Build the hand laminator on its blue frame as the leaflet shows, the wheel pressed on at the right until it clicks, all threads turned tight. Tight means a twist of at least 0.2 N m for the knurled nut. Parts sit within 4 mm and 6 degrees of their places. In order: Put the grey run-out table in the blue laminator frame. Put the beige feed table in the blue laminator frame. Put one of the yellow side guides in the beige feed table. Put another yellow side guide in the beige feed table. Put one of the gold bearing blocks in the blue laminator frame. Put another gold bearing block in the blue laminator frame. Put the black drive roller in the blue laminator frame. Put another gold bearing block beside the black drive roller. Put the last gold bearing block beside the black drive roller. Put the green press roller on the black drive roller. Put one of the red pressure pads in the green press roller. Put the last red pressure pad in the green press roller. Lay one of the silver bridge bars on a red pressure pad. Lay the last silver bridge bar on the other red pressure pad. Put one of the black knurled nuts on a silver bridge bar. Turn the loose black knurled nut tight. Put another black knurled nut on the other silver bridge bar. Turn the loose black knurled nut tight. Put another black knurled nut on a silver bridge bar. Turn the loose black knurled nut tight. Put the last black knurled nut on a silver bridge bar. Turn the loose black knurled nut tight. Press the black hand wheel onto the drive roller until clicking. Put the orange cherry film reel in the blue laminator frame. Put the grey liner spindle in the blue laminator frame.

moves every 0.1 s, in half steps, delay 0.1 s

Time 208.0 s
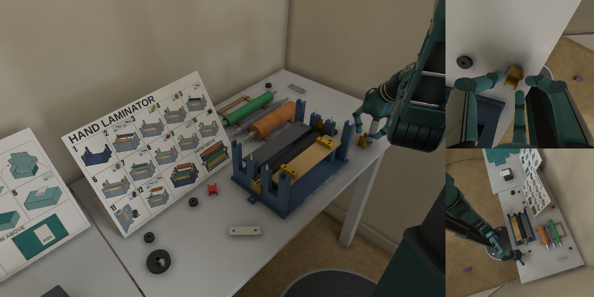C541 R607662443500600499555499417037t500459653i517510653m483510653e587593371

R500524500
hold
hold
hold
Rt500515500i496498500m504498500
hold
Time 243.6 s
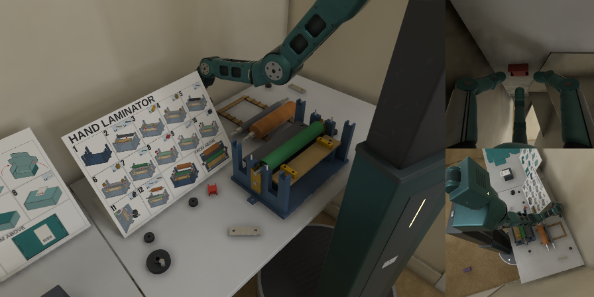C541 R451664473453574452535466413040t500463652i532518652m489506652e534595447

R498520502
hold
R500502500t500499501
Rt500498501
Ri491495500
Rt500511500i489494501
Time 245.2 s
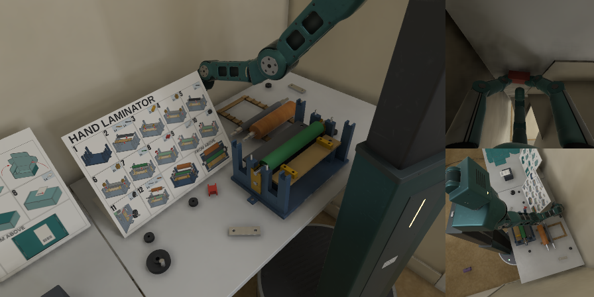C541 R451666474454574451537466413019t500476656i515509653m489506652e532593448

hold
R502502502
R516502512
R532504523
R545504529
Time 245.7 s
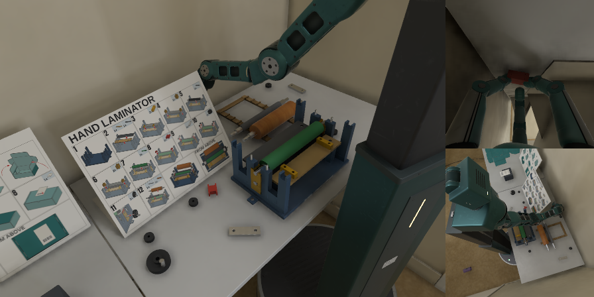C541 R453666475453574451537466413018t500475656i513508651m489506652e534594449

R550504533
R550504533
R548504533
R547504531500498498500
R547504531
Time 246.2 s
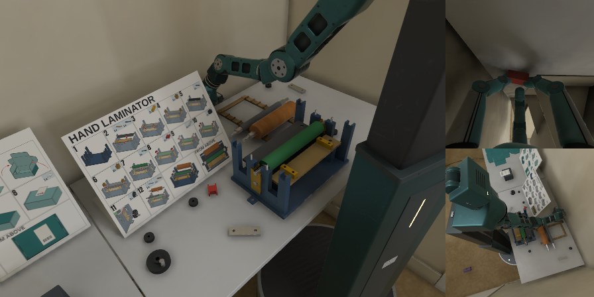C541 R465666483453574451537466413018t500475656i513508651m489506652e541597451

R550504533
R550504533
R545504529
R539504526
R525504516
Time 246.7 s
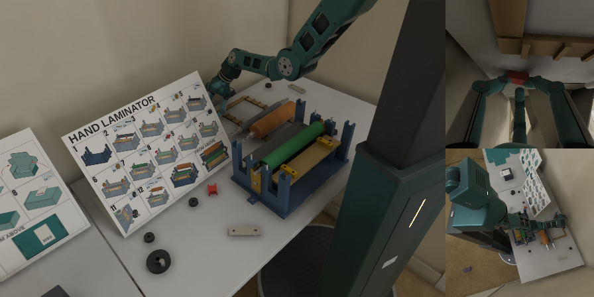C541 R476666491454574451537466414018t500475656i513508651m489506652e547598453

hold
hold
hold
Rt500483498i510506499
Rt500488496i509505498
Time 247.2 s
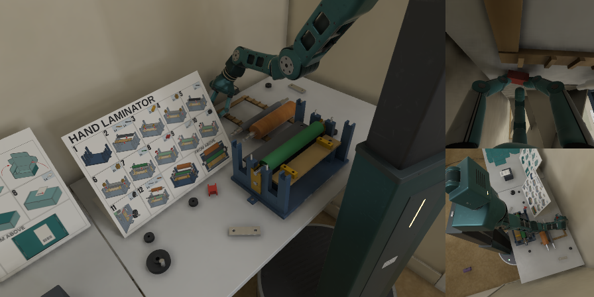C541 R478666493454574451537466414019t500474656i513508650m489506652e547598454

Rt500489495i509505498
Rt500484497i511506500
Rt500476498i512507501
Rt500470501i509505502
Rt500478503
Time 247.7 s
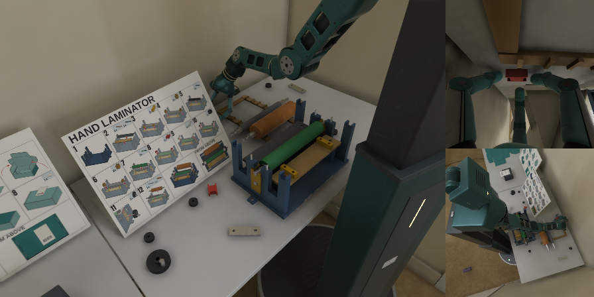C541 R478665493454574451537467414047t500451650i530517650m489506652e547598454

Rt500486503
Rt500490502
hold
hold
hold
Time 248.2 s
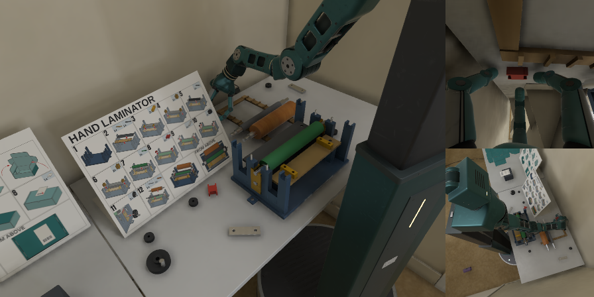C541 R479665493453574452537468413050t500449653i531518651m489506652e547598453

R500494498
R500480498
R498480500t500492500
Rt500497500i500500501
Ri501500501
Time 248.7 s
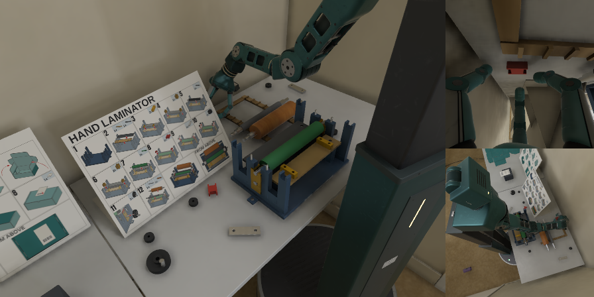C541 R479662493454574451537466414058t500436654i531518651m489506652e548599452

hold
R500498500502500498500t500506499i499500501m487507500
R500490502506500489500t500511499i497498501m485509500
R500482502514500475500t500514499
R502484502526498461500t500512499i496498500
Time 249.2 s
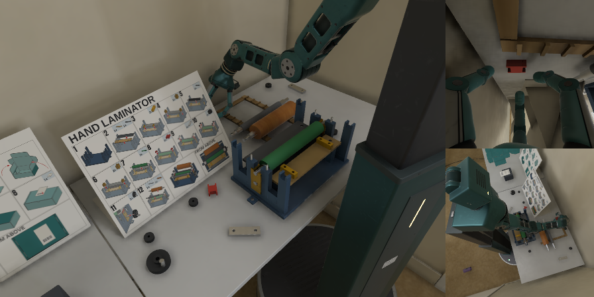C541 R479660493461581455534467412060t500446653i530517653m477513652e547599451

R507494503537498452500t500511500i496498500
R507502505547500452500t500512500
R503508508552500459500t500512500
R502512510544498471500t500512500
R500514512532496483500t500504499i495497498m505497498
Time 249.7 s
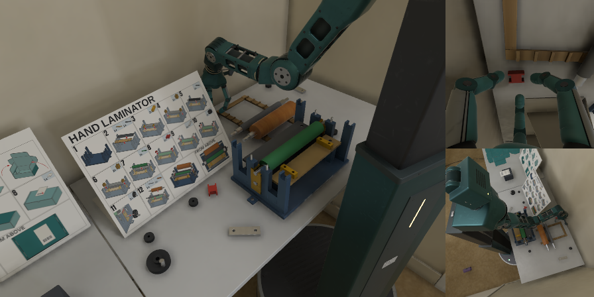C541 R481661496496600492526493404047t500464653i526515653m474515652e540599443

R499512508517498491500t500512496i483490493m517490493
Rt500504500i501500500m499500500
R498500500502500500500t500508498i494497498m505497498
R500500500t500498502i510505504m490506504
hold
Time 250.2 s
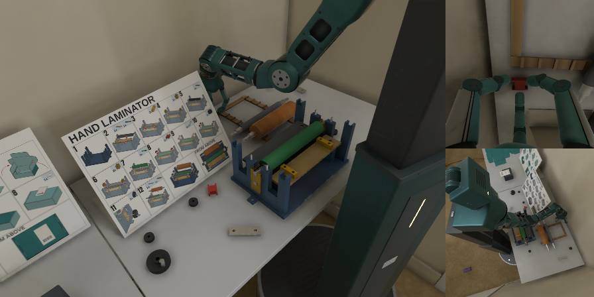C541 R481662497500600500527500404031t500473651i519511650m481511650e539599441

Rt500507501i498499502m491505502
Rt500509501m488507501
hold
hold
Rt500501500
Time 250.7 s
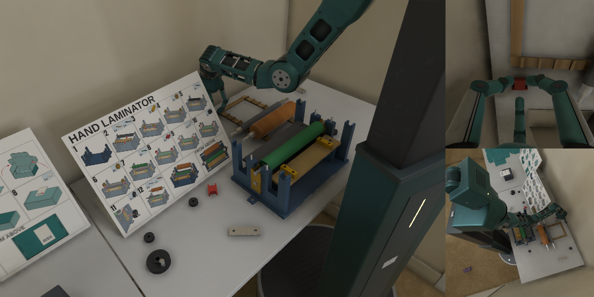C541 R481662497500600500527500404036t500480653i518510652m466519653e539599441

hold
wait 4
R500522500500498500500
R500540500
R500530500
R500510500
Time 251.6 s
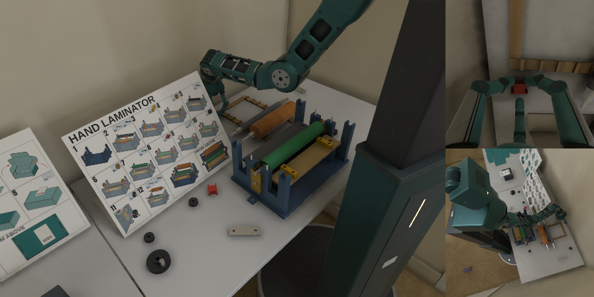C541 R481668497500600499528499404037t500480653i517510652m465520653e538599442

hold
hold
Rt500506500i495497500m509495500
Rm513493500
hold
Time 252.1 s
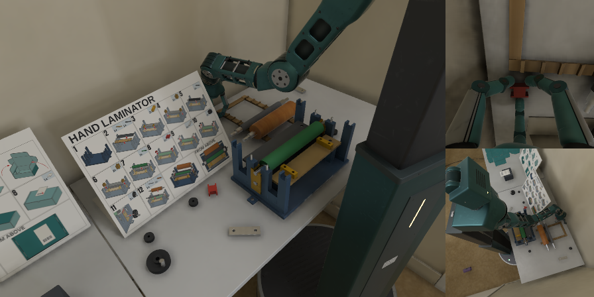C541 R481668497500600500528500404031t500483653i516509652m469518653e538599442

hold
Rt500502499i496498500m511494498
Rt500504498i494497499m516491495
Rt500505497i493496498m518489493
Rt500506497i492495497m520489492
Rt500506497i491495496
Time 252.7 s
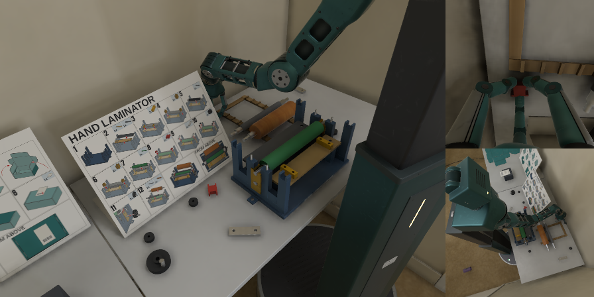C541 R481668497500600500528500404023t500485652i513508654m474515654e538599442

Rt500507497i490494494m520489491
hold
hold
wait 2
R498502500
hold
